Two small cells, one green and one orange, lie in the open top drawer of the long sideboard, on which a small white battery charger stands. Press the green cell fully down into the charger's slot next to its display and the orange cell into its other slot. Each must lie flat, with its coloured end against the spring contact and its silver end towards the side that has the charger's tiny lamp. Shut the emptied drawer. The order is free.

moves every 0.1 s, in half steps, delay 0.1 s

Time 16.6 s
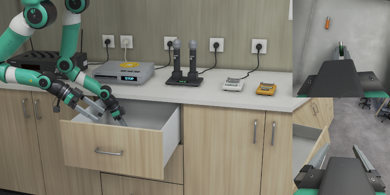C520 R449649612581556485482500402080e341596630 L469718717543590499498500400013e397622720

R500482500e500482502 L500482500e500482500
R500472498e500470502 L500472500e500470500
R500462500e500460500 L500460500e500458500
R500450500e500452500 L500450500e498450500
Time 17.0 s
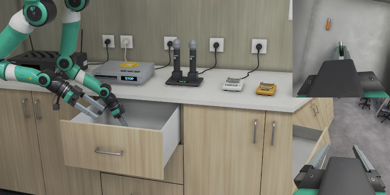C520 R449645612581556485482500402080e341592630 L469714717543590499498500400013e397618720

R500440500e498446500 L500440500e494446500
R500436500e498444500 L500438500e492446500
R500442500e498446500 L500442500e494446500
R500446500e500448500 L500446500e498446500
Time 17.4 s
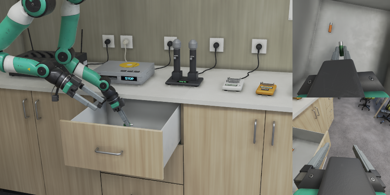C520 R449635612581556485482500402080e341583630 L469704717543590499498500400013e396609720

R500448500e500448500 L500448500e500446500
R500448500e500446500 L500446500e498446500
R500446500e500446500 L500444500e498446500
R500448500e500446500 L500446500e500446500
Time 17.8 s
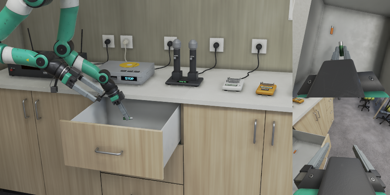C520 R449626612581556485482500402080e341574630 L469695717543590499498500400013e396600720

R500446500e500446500 L500446500e500446500
R500448500e500446500 L500448500e500446500
R500444500e500446500 L500446500e498446500
R500446498e500446500 L500448500e500446500
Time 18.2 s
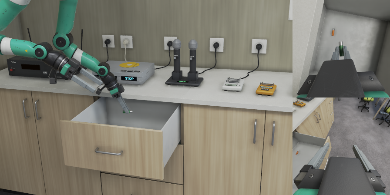C520 R449617612581556485482500402080e341565630 L469686717543590499498500400013e396591720

R500444498e500446500 L500446500e498446500
R500448500e500448500 L500448500e500446500
R500450500e500448500 L500448500e500448500
R500448500e500448500 L500448500e500448500
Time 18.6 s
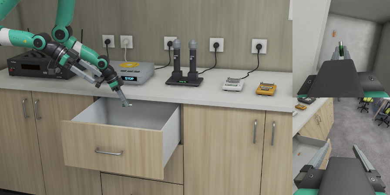C520 R449608612581556485482500402080e341557630 L469677717543590499498500400013e396582720

R500450500e500448500 L500450500e500448500
R500448500e500448500 L500448500e500448500
R500448500e500448500 L500448500e500448500
R500448500e500448500 L500448500e500448500
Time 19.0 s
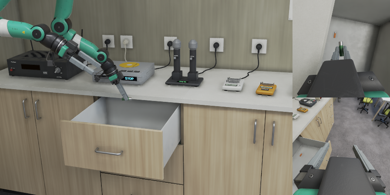C520 R449600612581556485482500402080e341548630 L469669717543590499498500400013e396573720

R500448500e500448500 L500448500e500448500
R500448500e500448500 L500448500e500448500
R500448500e500448500 L500448500e500448500
R500448500e500448500 L500448500e500448500
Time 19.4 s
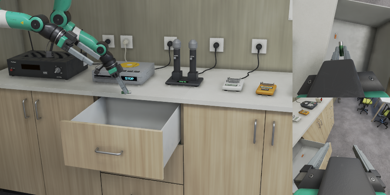C520 R449591612581556485482500402080e341539630 L469660717543590499498500400013e396565720

R500450500e500448500 L500450500e500448500
R500454500e502450500 L500454500e504448499
R500462500e504452499 L500462500e508450500
R500474500e504464499 L500472500e508462500
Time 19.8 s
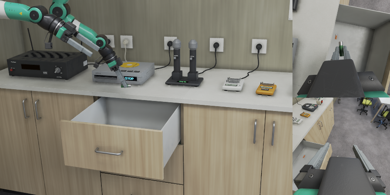C520 R449583612581556485482500402080e341531630 L469652717543590499498500400013e396556720

R500486500
hold
hold
hold
L500498500 B503502499
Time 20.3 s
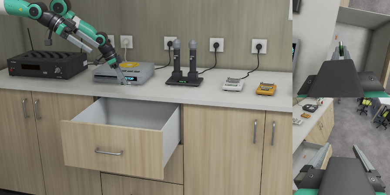C520 R449582612581556485482500402080e341528630 L469650717543590499498500400013e397554720

B510504496
R502498500 B519507492
B528511488
B537514485
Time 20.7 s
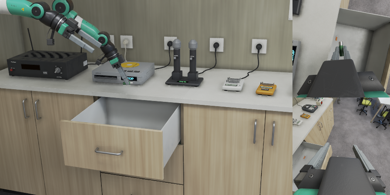C520 R454581612581556484481500402080e348528633 L475650717543590498496500400013e405554722

B545517482
B551519480
B557521477
B561522475
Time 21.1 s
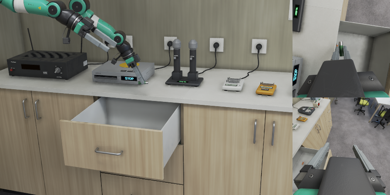C520 R471581614580556480476500403080e367528640 L498650717543590496491500400013e430554726

B565523473
B567524473
B569525472
B569525472
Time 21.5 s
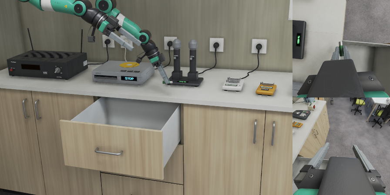C520 R495581613578556474468500405080e394528648 L530650715543590493483500401013e463554728

B567524473
B564523474
B561522475
B556520477
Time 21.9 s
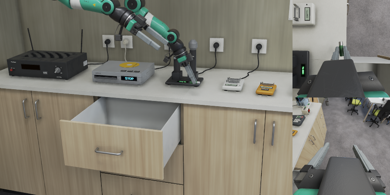C520 R519581611576556468461500408080e421528653 L562650710542590490476500403013e495554728

B550518480
B543516483
B536514485
B528511488
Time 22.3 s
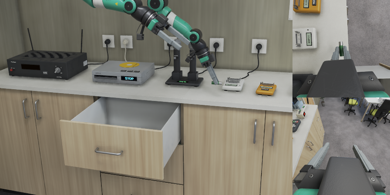C520 R537581608574556463456500410080e439528656 L585650704541590487470500405013e518554727

B519507492
B510504496
B502505499
B497515500
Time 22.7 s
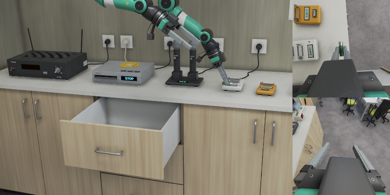C520 R543581607573556462454500411080e445528657 L593650702541590486468500405013e525554727

B495529500
B493544500
B492555500
B491561500
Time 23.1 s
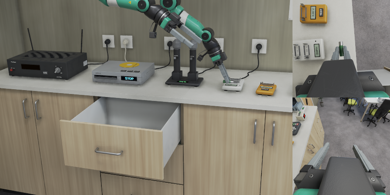C520 R547581620573556462454500411080e450528672 L597650715541590486468500405013e529554742

B491562500
B492558500
B493551499
B494540499
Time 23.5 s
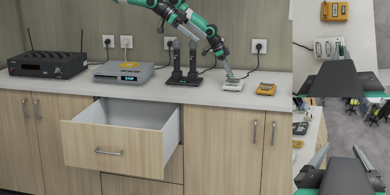C520 R555581644573556462454500411080e458528695 L605650739541590486468500405013e538554765

B496526500
B498511500
R499500496500500500500
hold
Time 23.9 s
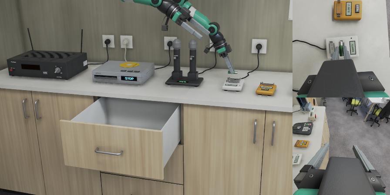C520 R558581653573556462454500411080e460528702 L608650748541590486468500405013e540554772

R500500500
hold
hold
L504514501
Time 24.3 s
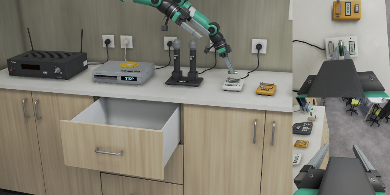C520 R558581652573556462454500411080e460528702 L608650747541590486468500405013e540554771

L507528502
L507542502
L504546501
L502540500
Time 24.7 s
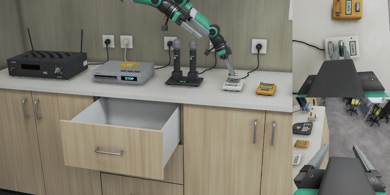C520 R558581653573556462454500411080e460528702 L609655748541590486468500405013e544555769

L502530500
L500520500
L498516500
L498512500
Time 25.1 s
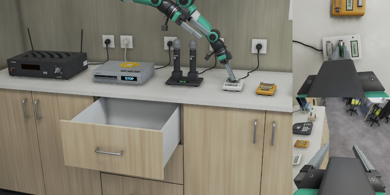C520 R558581653573556462454500411080e460528702 L609660748541590486468500405013e549556768

L498508500500500500514
L498504500500500500510
hold
hold
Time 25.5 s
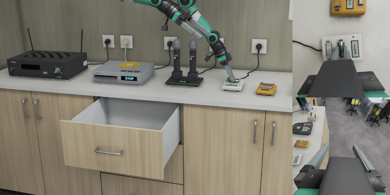C520 R558581653573556462454500411080e460528702 L609661748541590486468500405023e549556768

L500500500
L500486500
L500470500
L500468500
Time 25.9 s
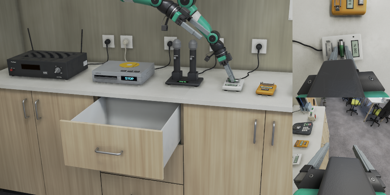C520 R558581653573556462454500411080e460528702 L609660748541590486468500405023e547555768

hold
hold
hold
hold
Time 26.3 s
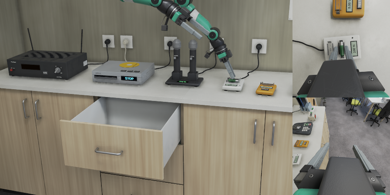C520 R558581653573556462454500411080e460528702 L609657748541590486468500405023e545555769

L500500500500500500477
hold
hold
hold
L500502500
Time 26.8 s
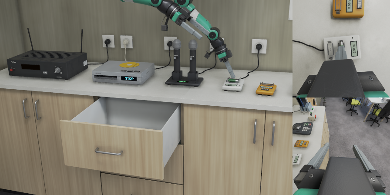C520 R558581653573556462454500411080e460528702 L609657748541590486468500405000e545555769

L500510500
L500514500
L500514500
L500512500
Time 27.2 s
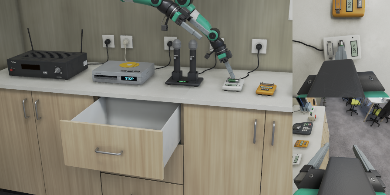C520 R558581653573556462454500411080e460528702 L609658748541590486468500405000e547555769

hold
L500498500
L500484500
L498466499500500500538
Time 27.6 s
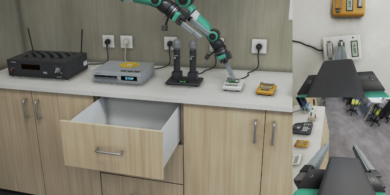C520 R558581653573556462454500411080e460528702 L609658748541590486468500405000e547555769

L492448500
L492448500
L494466500
L498484499
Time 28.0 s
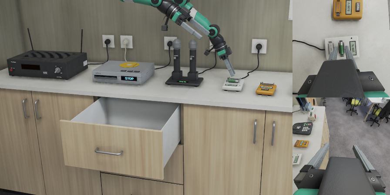C520 R558581653573556462454500411080e460528702 L608651748541590486468500405038e540554771

hold
hold
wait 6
L501502498
hold
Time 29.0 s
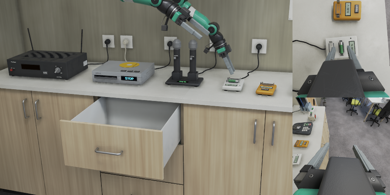C520 R558581653573556462454500411080e460528702 L608650748541590486468500405038e539553772

hold
L500500500
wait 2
B501496500
B502486500
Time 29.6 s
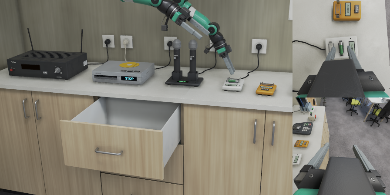C520 R558581653573556462454500411080e460528701 L608650747541590486468500405038e540554771

B504471500
B506457500
B508447500
B510441500
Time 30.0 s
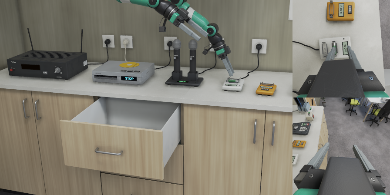C520 R553581640573556462454500411080e455528687 L604650735541590486468500405038e534554756

B510439500
B509441500
B507448500
B506460500
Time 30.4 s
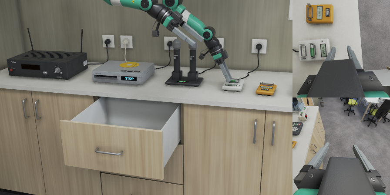C520 R545581616573556462454500411080e447528663 L595650711541590486468500405038e527554733

B504474500
B502489501
B496496508
B489493523
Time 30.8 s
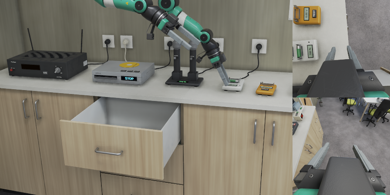C520 R542581607573556462454500411080e444528656 L592650702541590486468500405038e523554727

B481485540
B475478554
L498500500 B470474564
B468472571
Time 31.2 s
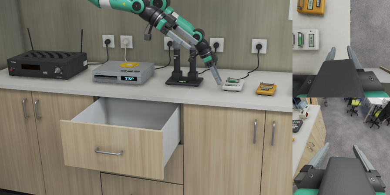C520 R540581609577556471465500406080e436528643 L578650709543590491480500402038e504554724

B467471573
B469472570
B472475562
B477480550
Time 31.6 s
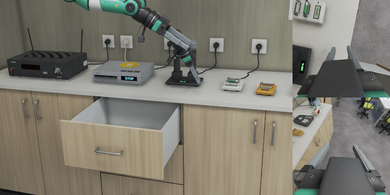C520 R536581609582557487485500401080e427528622 L553650715543590500500500400038e478554715

B483486536
B491493519
B495498510
B492498516
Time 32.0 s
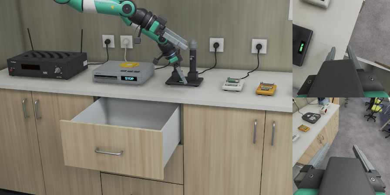C520 R534581609582556495494500400080e425528614 L542650716543590504509500400038e469554710

B483496532
B473492548
B466490560
B462488569
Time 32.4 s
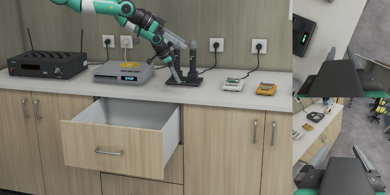C520 R532581612583556503504500400080e422528604 L528650719543590508519500402038e454554705

B460487573
B460487573
B462489568
B467491559
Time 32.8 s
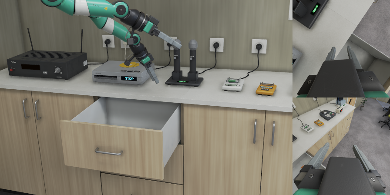C520 R525581617580557520524500403080e419528587 L499650721540590517539500408038e429554693

B474493547
B482495532
B492497516
hold
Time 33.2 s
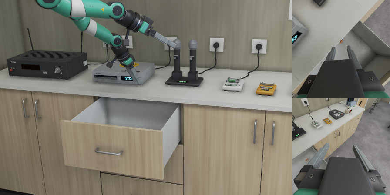C520 R519581620577556530536500407080e418528579 L481650720538590522550500413038e418554685

hold
hold
hold
hold
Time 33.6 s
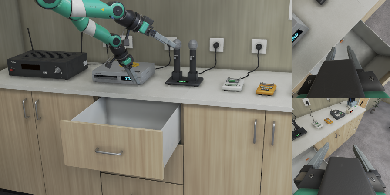C520 R520581620577556530536500407080e419528579 L482650720538590522550500414038e418554685

R500504500 L500504500
R500510500e500510500 L500510500e500510500
R500520500e500522500 L500520500e500522500
R500532500e500534500 L500532500e498534499
R500542500e500544500 L500542500e498544499
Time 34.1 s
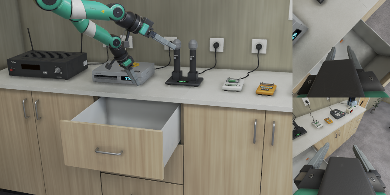C520 R520584620577556530536500407080e419531579 L482653720538590522550500414038e418556685

R500554500e500552500 L500554500e502552500
R500562500e502556501 L500562500e505556503
R500566500e502558501 L500566500e507556504
R500560500e500556502 L500560500e505554503
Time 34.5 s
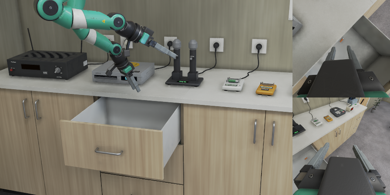C520 R520594620577556530536500407080e419540579 L482663720538590522550500414038e419565685

R500556500e500554500 L500556500e502554500
R500552500e500554500 L500552500e500554500
R500554500e500554500 L500554500e500554500
R500556500e500554500 L500556500e500554500
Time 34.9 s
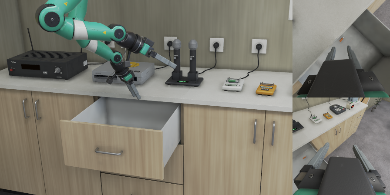C520 R520603620577556530536500407080e419549579 L482672720538590522550500414038e419574685

R500554500e500554500 L500554500e500554500
R500554500e500554500 L500554500e500554500
R500552500e500554500 L500552500e498554499
R500556500e500554500 L500556500e500554500
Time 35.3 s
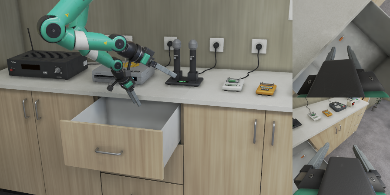C520 R520613620577556530536500407080e419558579 L482681720538590522550500414038e420583686

R500554500e500554500 L500554500e500554500
R500552500e500552500 L500552500e498552500
R500552500e500552500 L500552500e500552500
R500552500e500552500 L500552500e498552499
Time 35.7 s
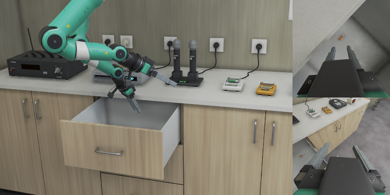C520 R520621620577556530536500407080e419567579 L482690720538590522550500414038e420592686

R500554500e500554500 L500554500e500554500
R500554500e500554500 L500554500e500554500
R500554500e500554500 L500554500e500554500
R500552500e500554500 L500552500e498554500
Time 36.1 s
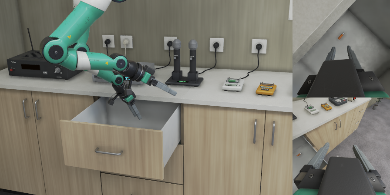C520 R520630620577556530536500407080e419576579 L482699720538590522550500414038e420601686

R500554500e500554500 L500554500e500554500
R500554500e500554500 L500554500e500554500
R500552500e500552500 L500552500e498554499
R500552500e500554500 L500552500e498554499
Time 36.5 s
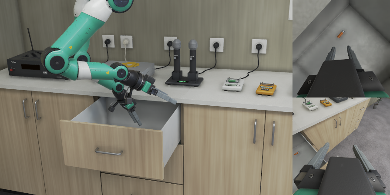C520 R520639620577556530536500407080e419585579 L482708720538590522550500414038e420610686

R500552500e500554500 L500552500e498554499
R500550500e500552498 L498552499e498554499
R500544500e498550499 L500544500e493552496
R500532500e498540499 L500532500e493542496
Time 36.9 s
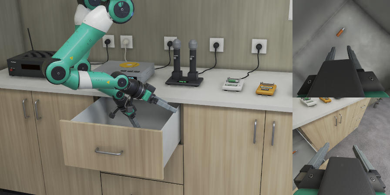C520 R520648620577556530536500407080e419594579 L482716720538590522550500414038e419619685

R500522500e498526499 L500520500e495528497
hold
hold
R500502500
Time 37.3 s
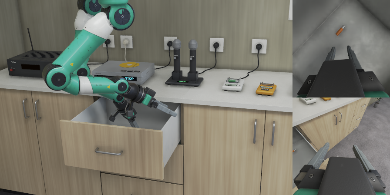C520 R520650620577556530536500407080e418597579 L482719720538590522550500414038e418623685

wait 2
L516512508500500500520
L533524518500500500524
L558536533
L572538540
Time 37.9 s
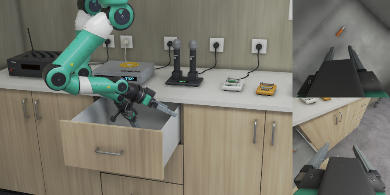C520 R520650620577556530536500407080e418597579 L485721722538590522550500414060e424624688

L572538542
L565534537
L546528526
L529522516
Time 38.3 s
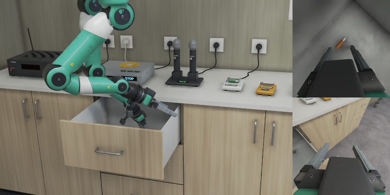C520 R520650620577556530536500407080e418597579 L496728729538590522550500414062e440625696

L512514507
hold
hold
L500500500500500500460
